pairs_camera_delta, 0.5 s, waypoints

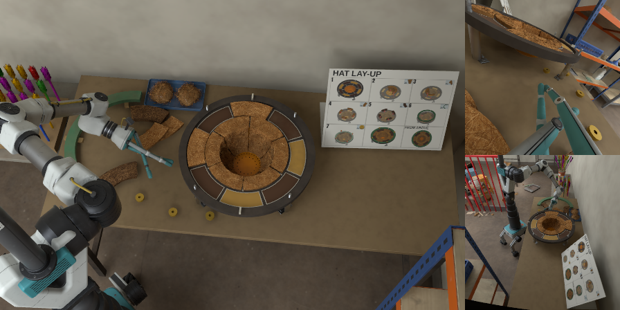R -227 18 1928, 88 47 8, -43 84 -32, 48, tips 0 80 172, -1 8 213, -1 -4 213. Base. Camera 1748, -2 -47 -88

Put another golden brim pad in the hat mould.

position x=+136 y=+59 z=-17 rotation rx=+0.0 ry=-1.1 rz=-0.5 grip=-3 thumb thumb_x=+0 thumb_y=+0 thumb_z=+1 index index_x=-3 index_y=-3 index_z=-1 middle middle_x=+1 middle_y=+3 middle_z=+0 | base forward=+0 left=+0 turn_left=+0.0
